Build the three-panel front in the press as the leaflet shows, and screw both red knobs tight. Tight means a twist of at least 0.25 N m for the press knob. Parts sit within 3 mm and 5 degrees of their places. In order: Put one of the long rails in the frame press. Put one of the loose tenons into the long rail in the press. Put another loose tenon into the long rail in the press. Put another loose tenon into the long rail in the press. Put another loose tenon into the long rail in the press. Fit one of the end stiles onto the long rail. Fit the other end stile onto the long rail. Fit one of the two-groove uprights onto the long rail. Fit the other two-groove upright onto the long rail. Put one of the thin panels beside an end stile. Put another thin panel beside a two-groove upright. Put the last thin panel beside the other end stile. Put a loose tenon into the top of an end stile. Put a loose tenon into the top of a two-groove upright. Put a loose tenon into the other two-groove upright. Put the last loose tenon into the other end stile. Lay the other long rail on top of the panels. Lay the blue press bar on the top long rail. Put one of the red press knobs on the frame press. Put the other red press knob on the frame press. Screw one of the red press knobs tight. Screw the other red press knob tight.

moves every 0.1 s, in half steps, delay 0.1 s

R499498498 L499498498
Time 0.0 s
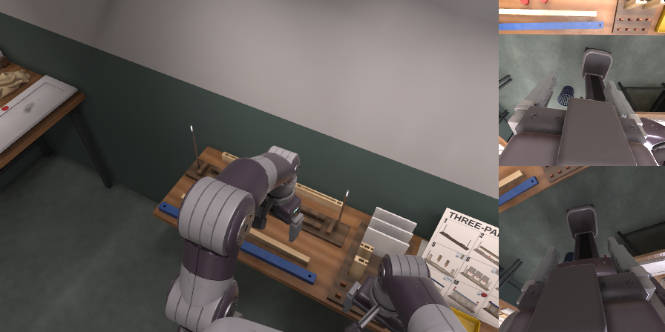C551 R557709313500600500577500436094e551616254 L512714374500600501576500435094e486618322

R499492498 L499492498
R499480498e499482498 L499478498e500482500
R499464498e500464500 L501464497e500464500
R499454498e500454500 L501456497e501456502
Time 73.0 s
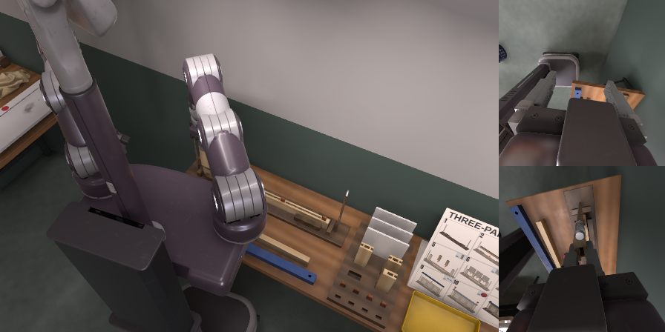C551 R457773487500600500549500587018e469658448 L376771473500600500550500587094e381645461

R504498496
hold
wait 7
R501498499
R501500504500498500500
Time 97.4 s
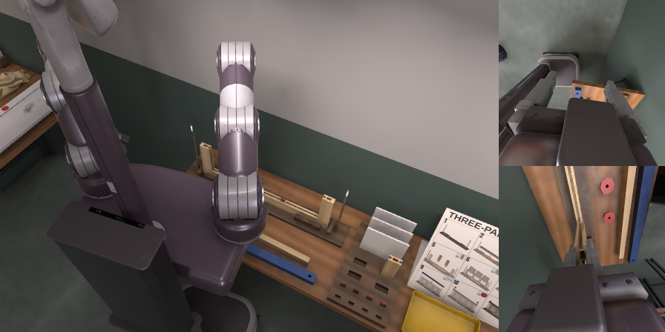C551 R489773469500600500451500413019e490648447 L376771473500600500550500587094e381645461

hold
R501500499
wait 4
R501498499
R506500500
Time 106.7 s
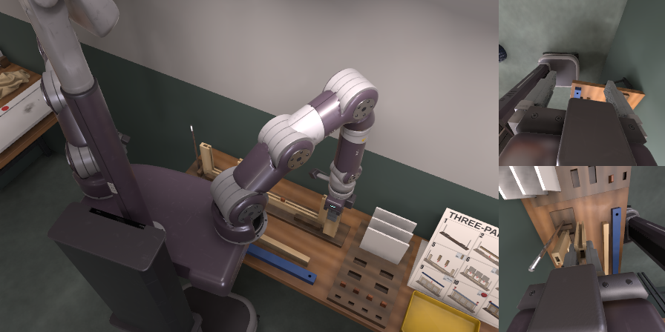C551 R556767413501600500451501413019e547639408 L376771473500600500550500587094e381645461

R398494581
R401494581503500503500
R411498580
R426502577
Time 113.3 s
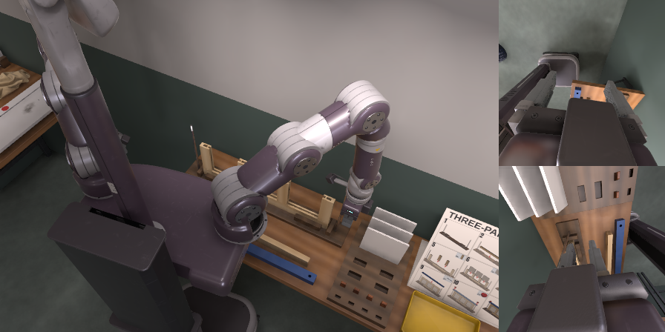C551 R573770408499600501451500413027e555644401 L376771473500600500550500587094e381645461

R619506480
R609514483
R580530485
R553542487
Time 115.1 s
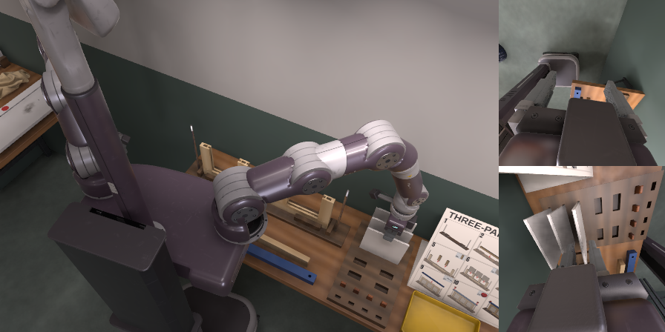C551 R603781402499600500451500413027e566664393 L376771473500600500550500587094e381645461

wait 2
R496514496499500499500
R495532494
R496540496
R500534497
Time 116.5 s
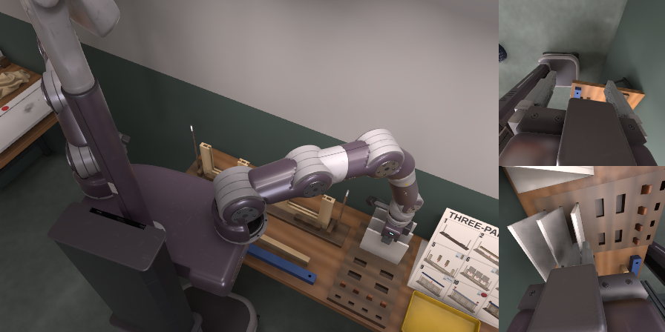C551 R602789402500600500451500413005e568671393 L376771473500600500550500587094e381645461

R486432499
R472420501
R440416505
R413420511
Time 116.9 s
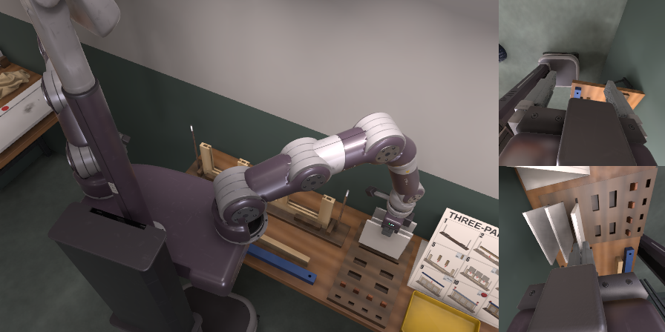C551 R599775402501600500451501413005e565658393 L376771473500600500550500587094e381645461

R400416520
R399414528
R404412537
R407412543
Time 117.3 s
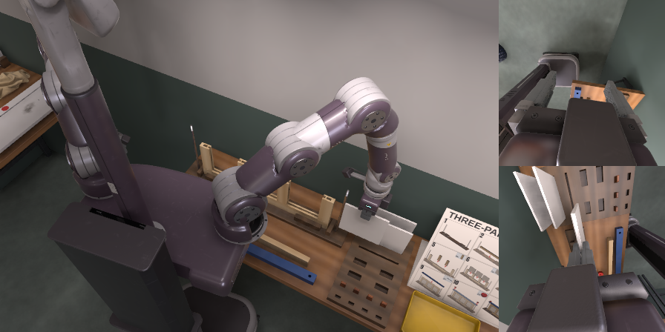C551 R579757407501600500451501413005e553638396 L376771473500600500550500587094e381645461

R405418547
R399426553
R393446558
R387464563
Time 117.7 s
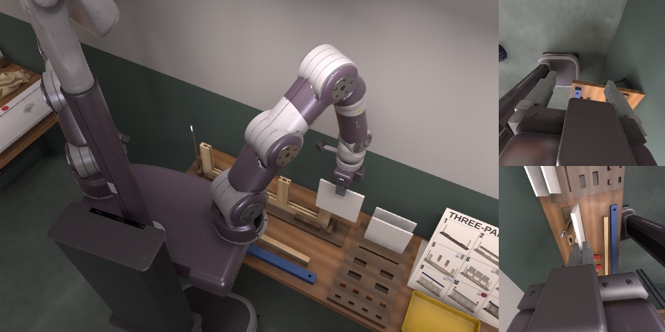C551 R559741418502600500451501413005e534621401 L376771473500600500550500587094e381645461

R386482567
R387492569
R384496569
R383496567
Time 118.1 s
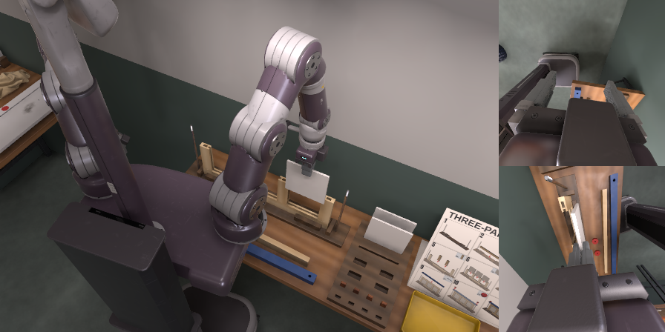C551 R535737432502600499451500413005e518616408 L376771473500600500550500587094e381645461

R384496569
R384496569
R384496569
R383496570
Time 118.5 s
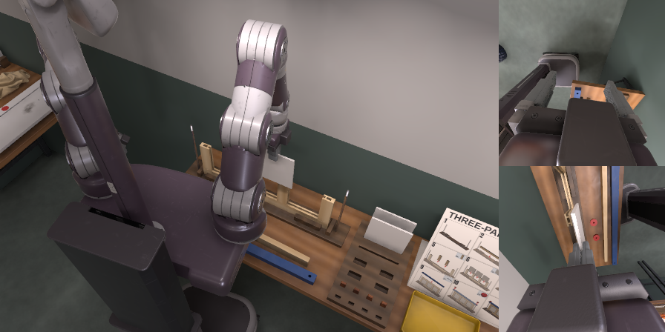C551 R511737447502600499451500413005e504616416 L376771473500600500550500587094e381645461

R384496569
R384496569
R386496567
R394498568
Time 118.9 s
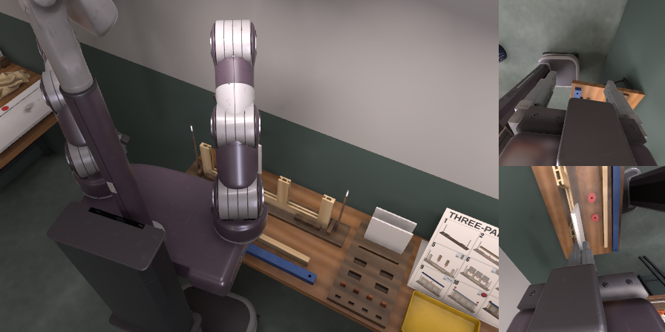C551 R487736462502600499451500413005e490619423 L376771473500600500550500587094e381645461

R420508564
R447520558
R472526549
R488524538
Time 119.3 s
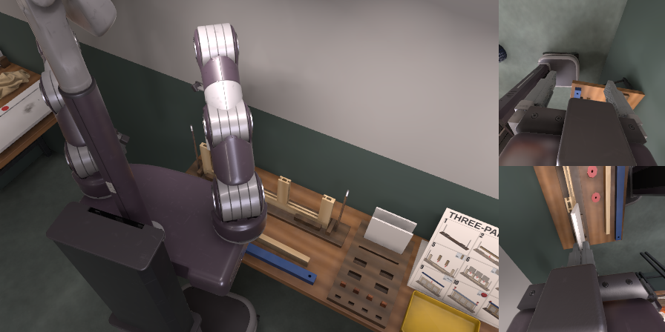C551 R472739475501600499451500413005e481626430 L376771473500600500550500587094e381645461

R498514518
R500502506
hold
R500498497
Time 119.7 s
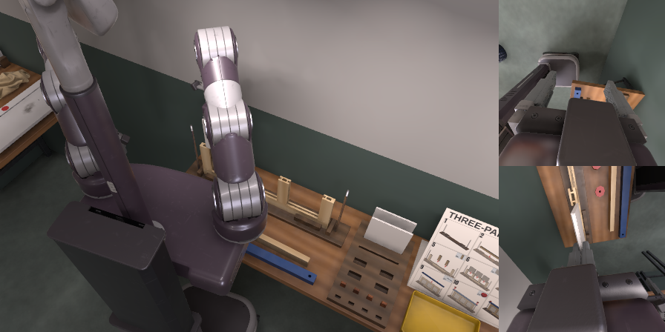C551 R471742479501600500451500413005e480631434 L376771473500600500550500587094e381645461

hold
hold
R504498496
R506500497
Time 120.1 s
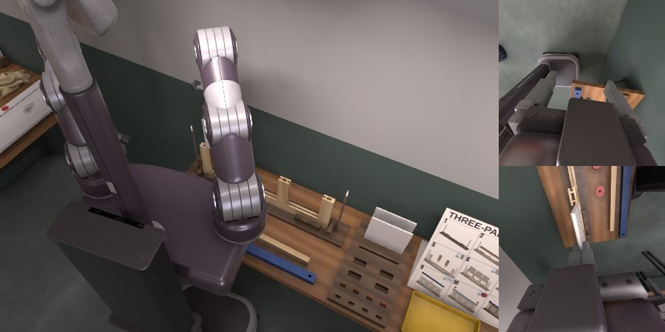C551 R471742479501600500451500413005e480631434 L376771473500600500550500587094e381645461

hold
R502498496
hold
hold
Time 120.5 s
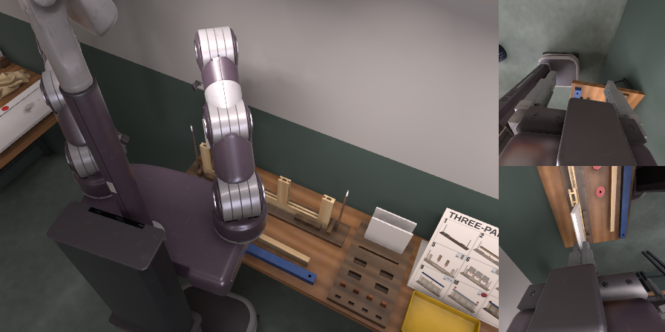C551 R472742479501600500451500413005e480631434 L376771473500600500550500587094e381645461

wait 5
R503498500
R505498503501500501500
R508500503
R508502503500498503500
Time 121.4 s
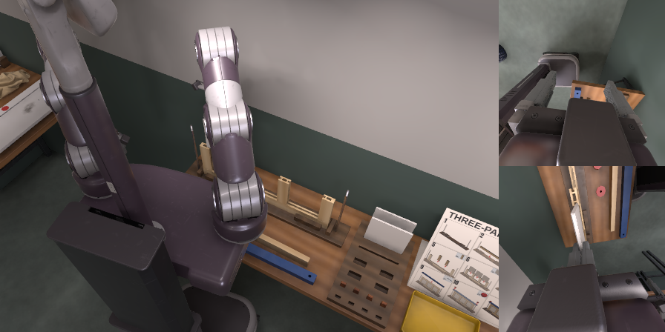C551 R472742480500600500451500413005e480631435 L376771473500600500550500587094e381645461

R507504502
R503506500
R501510499
R500510497
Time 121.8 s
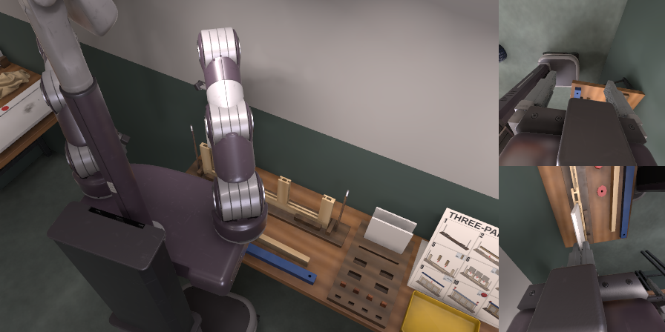C551 R473744481499600500451499413005e481632436 L376771473500600500550500587094e381645461

R500508497
R500508497
R503508497
R503504497
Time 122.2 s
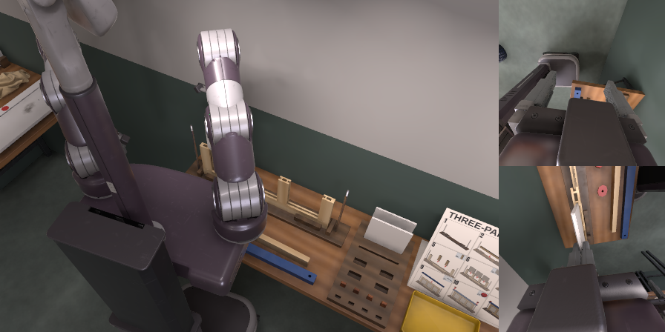C551 R473746481499600500451499413005e481634437 L376771473500600500550500587094e381645461

hold
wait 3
R499496496
hold
hold
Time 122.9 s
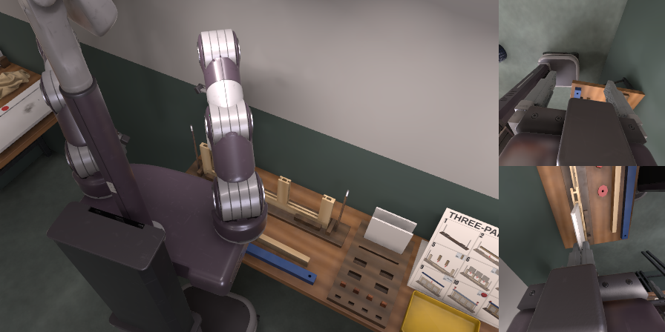C551 R473747480499600500451499413005e481634437 L376771473500600500550500587094e381645461

hold
R503516497
R503538497
R501554499
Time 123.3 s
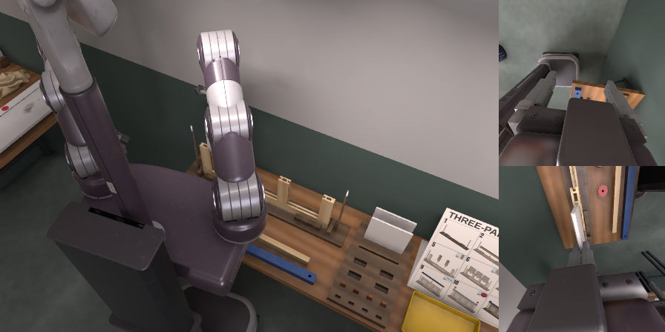C551 R473749480499600500451499413005e481635438 L376771473500600500550500587094e381645461

R501562499501500499500
R501566499
R500566497
R501564499
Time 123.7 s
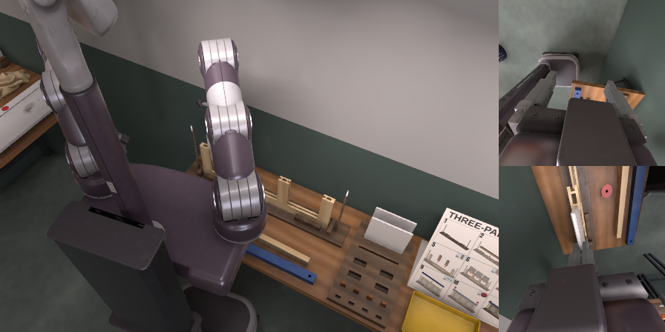C551 R473763480500600500451500413005e480644443 L376771473500600500550500587094e381645461

R501560499
R501548499
R501534499
R501522499
